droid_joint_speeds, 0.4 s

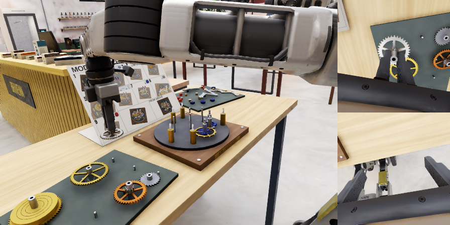R joints 122 69 -105 123 -72 96 -126, 345 -274 210, 0 0 -100, 0 -100 0, 110. L joints 104 45 -111 68 -77 83 -84, 545 333 128, 0 0 -100, -97 25 0, 13. Torso joints 425. Base. Camera 33 614 363, 66 -66 -36, -73 -68 -7

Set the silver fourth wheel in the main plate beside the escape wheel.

[0.00, 0.00, 0.00, 0.00, 0.00, 0.00, 0.00, 0.00, 0.11, -0.18, 0.10, 0.39, 0.03, 0.06, 0.59, 1.00, 0.001, 0.000, 0.000, 0.000]
